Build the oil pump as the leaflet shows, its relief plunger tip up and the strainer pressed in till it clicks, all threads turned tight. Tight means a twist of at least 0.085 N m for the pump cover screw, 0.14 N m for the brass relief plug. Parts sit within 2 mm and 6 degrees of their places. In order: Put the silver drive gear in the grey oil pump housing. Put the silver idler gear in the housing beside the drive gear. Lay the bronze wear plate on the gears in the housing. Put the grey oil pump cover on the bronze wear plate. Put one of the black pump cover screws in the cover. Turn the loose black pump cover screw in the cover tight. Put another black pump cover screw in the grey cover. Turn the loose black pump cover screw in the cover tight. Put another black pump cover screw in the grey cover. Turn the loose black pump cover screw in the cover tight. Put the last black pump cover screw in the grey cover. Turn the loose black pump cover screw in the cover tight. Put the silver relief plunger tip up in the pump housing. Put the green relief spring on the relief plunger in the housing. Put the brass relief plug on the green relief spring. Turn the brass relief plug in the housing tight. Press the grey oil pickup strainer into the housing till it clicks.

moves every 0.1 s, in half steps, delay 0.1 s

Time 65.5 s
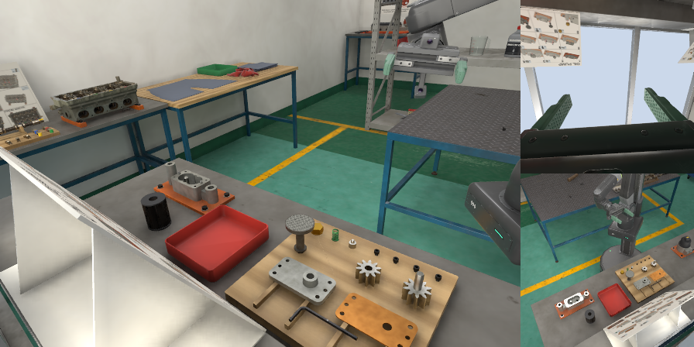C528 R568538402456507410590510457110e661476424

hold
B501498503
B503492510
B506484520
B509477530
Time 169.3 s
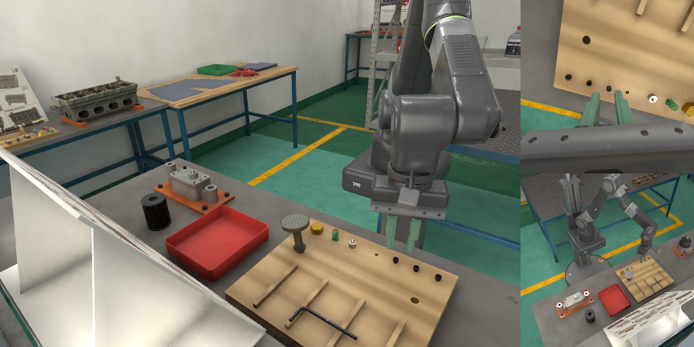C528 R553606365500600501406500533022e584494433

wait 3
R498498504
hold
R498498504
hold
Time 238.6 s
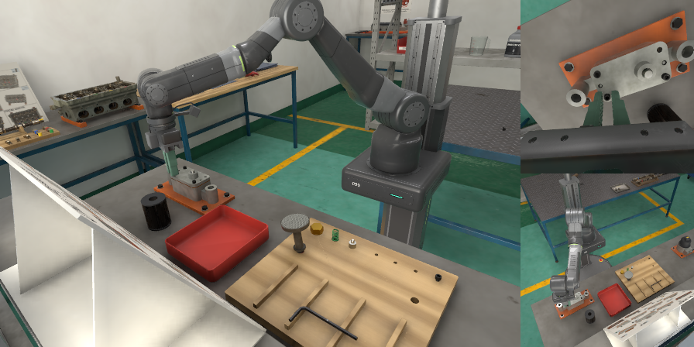C528 R433603450500600499559500419013e519514464

R502498502500388500500
R504498502500386500500
R504498500498384500500
R502498500498384500500
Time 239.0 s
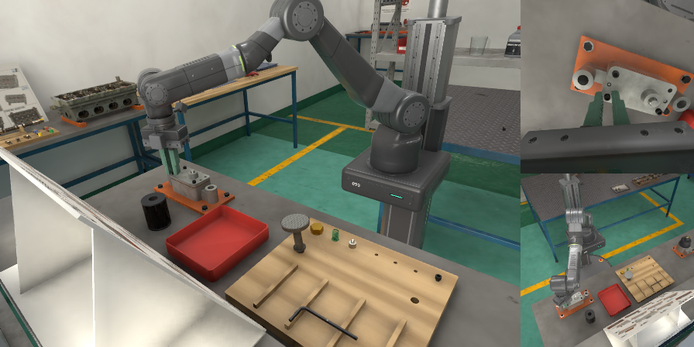C528 R433603450500600500599500490013e519515464

R502498500500384500500
R502498500500384500500
R504498500498384500500
R504498502498384500500
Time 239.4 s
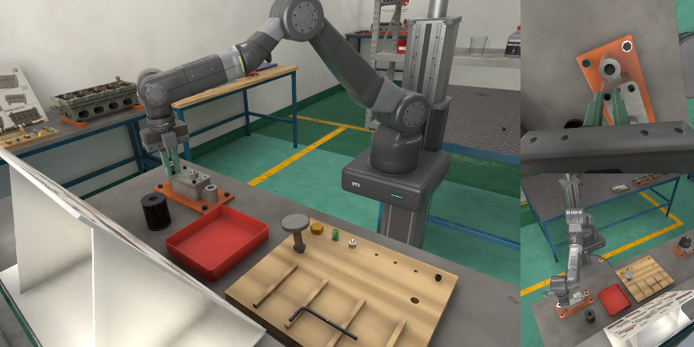C528 R433603450500600500571500570013e519515464

R502496502500384500500
R502498500500384500500
R502498500500384500500
R502498500500384500500
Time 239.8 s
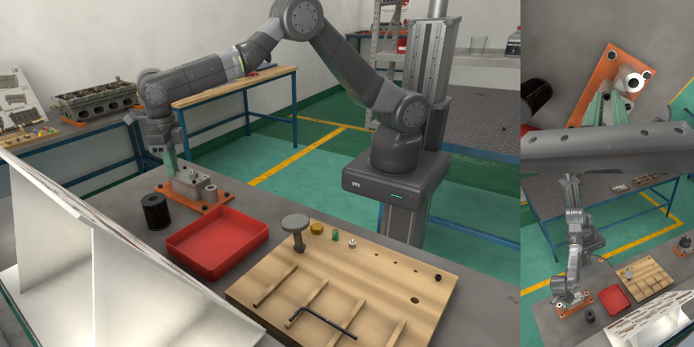C528 R433603450501600500491500600013e519515464

R502498500498384500500
R504498500498384500500
R504498502500384500500
R502498500500392500487
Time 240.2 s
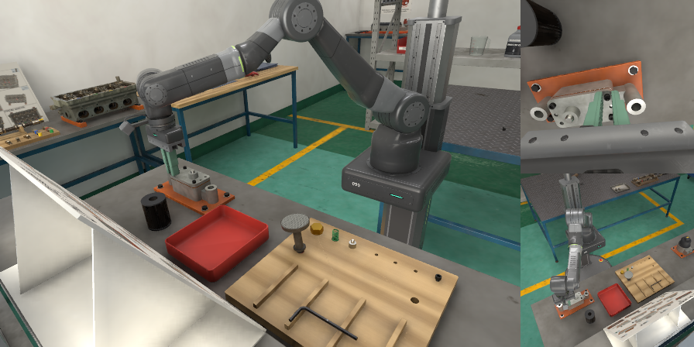C528 R433603450501600500418500557013e519515464

R502498500500432500500
hold
hold
hold
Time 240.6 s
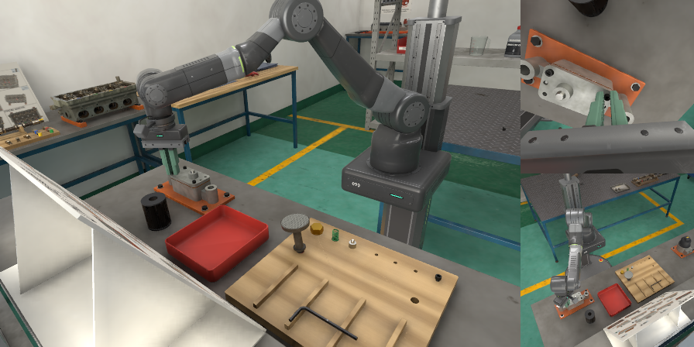C528 R433603450500600501402500519009e519515464

hold
R504496500500544500500
R504496500500588500500
R504496500500602502500
R504496500502604500500
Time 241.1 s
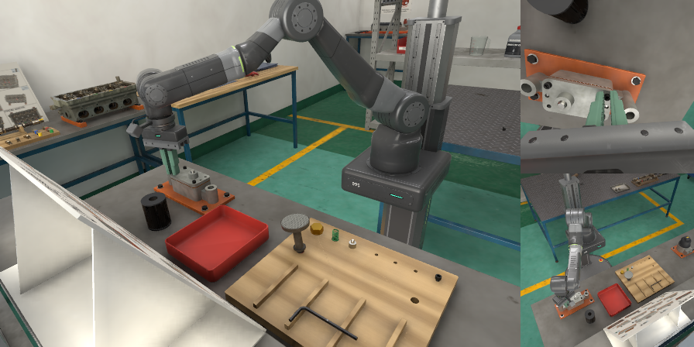C528 R433604450500600500418500558009e519515464

R504496500502604500500
R504496500500604500500
R504496500500604500500
R504496500500604500500
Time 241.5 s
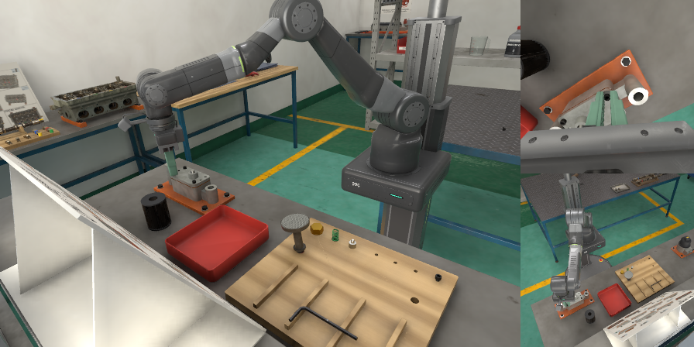C528 R433604450500600500474500597009e519515464

R504496500500606500500
R504496500500606500500
R504496500500604500500
R504496500502604500500
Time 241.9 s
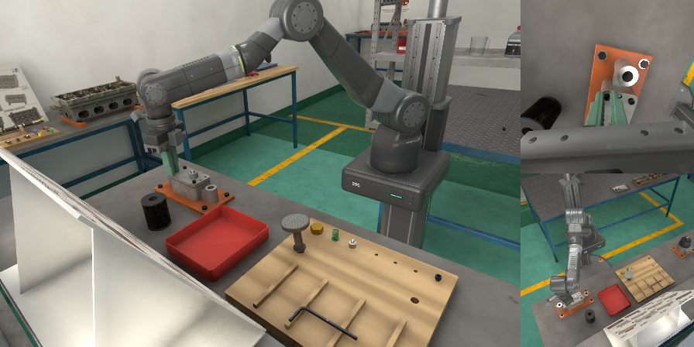C528 R433604450501600499559500581009e519515464

R504496500502604500500
R504494500500604500500
R502494500500606500500
R502494502500598500500
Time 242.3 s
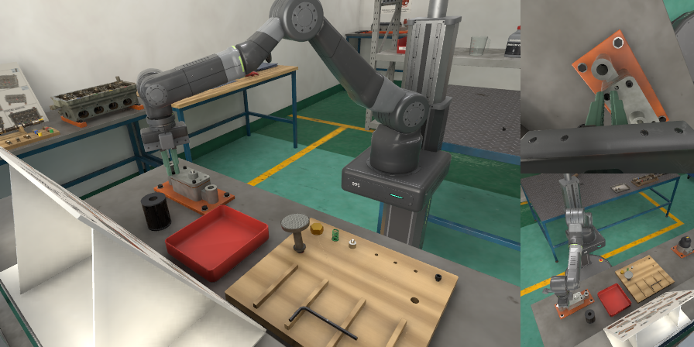C528 R433604450500600499599500515009e519515464

R502496502500560502500
R504496502500522502500
hold
hold
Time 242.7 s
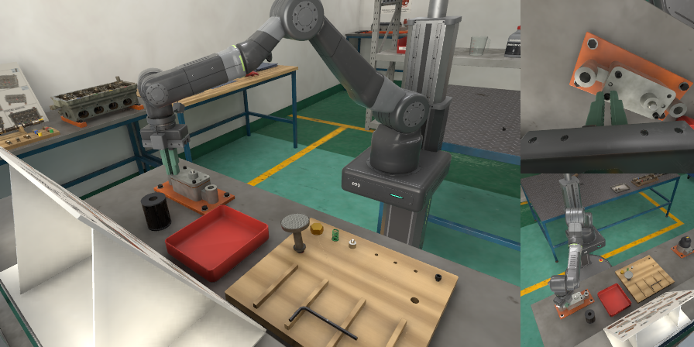C528 R433603450499600499597500477008e520514464

R504496500500500500510
R504496500500498500507
hold
hold
hold
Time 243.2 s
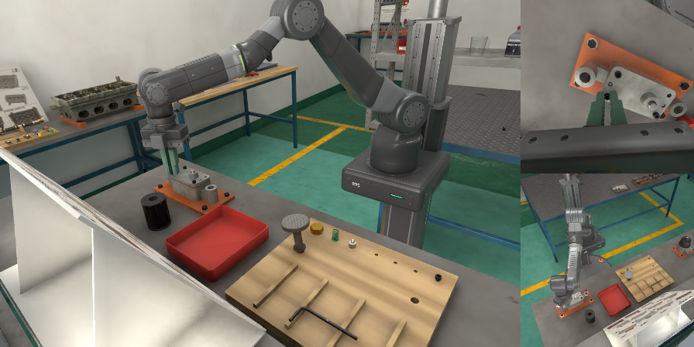C528 R433603450499600499597500478016e520514464

hold
hold
hold
R502482502
R504464500500498500506
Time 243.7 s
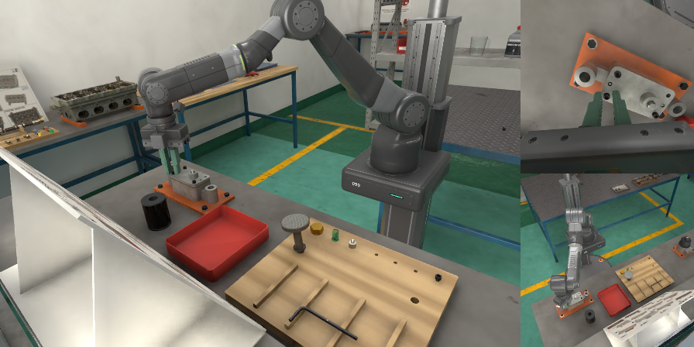C528 R433603450500600499598500478015e520514464

R515450489500490504500
R528448476499480510500
R551456456497462518500
R570466439496448524500
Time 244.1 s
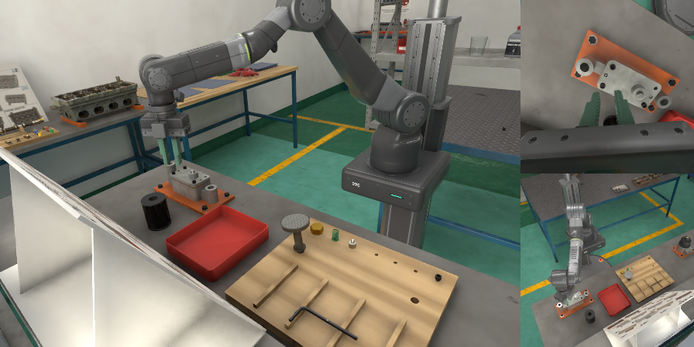C528 R435594448496600499599504486021e525508464

R581476430496440524500
R583484430498438524500
R583490428500440522500
R587492427500440522500
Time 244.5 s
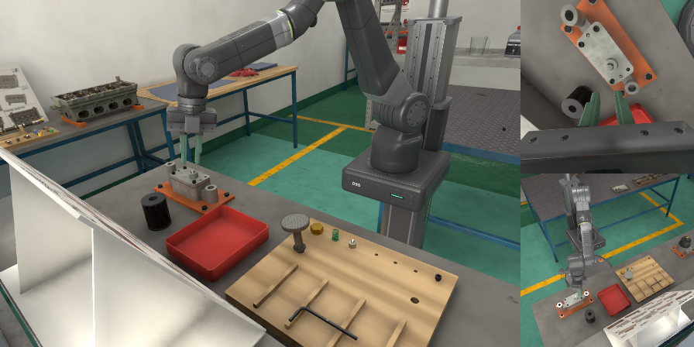C528 R454589431478597490591524533021e548492463

R589494427502440520500
R589494427503440520500
R591496427503440518500
R593496427505440516500
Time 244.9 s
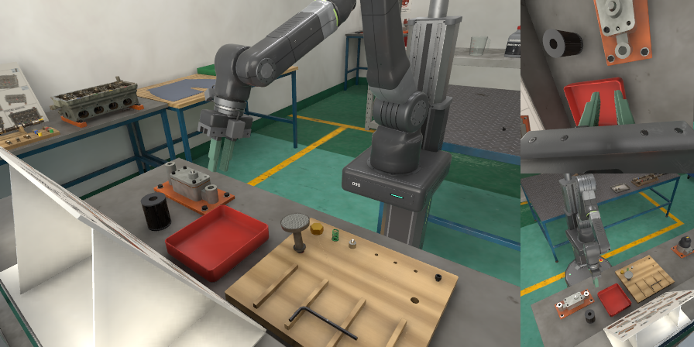C528 R473588415470593480562535570021e563486462

R595498429507440516500
R597500429509440513500
R599500430509440511500
R599500430511440509500
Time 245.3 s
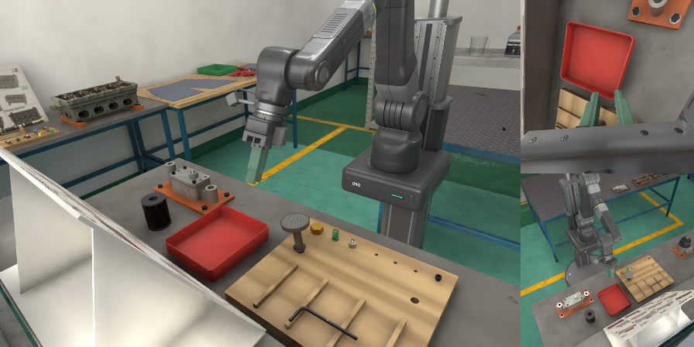C528 R491588401470592473526535590021e571483462

R599502432513440507500
R599502432515438507500
R599504434516438505500
R599506436518440505500
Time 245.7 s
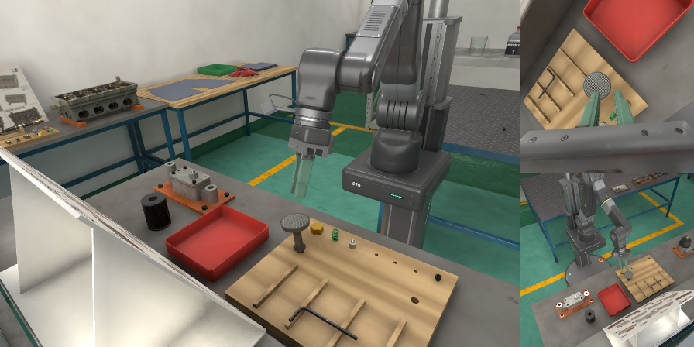C528 R515588383478593470474524594021e580483458

R600506438518440503500
R600506438520440500500
R600510440522440498500
R598512444524440498500
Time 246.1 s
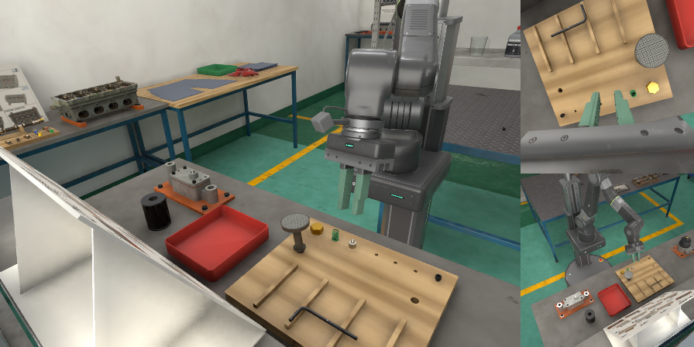C528 R537590369488597477434510575021e584485449

R596516447524438496500
R594520449524440496500
R581530458522448496500
R564536467518460495500
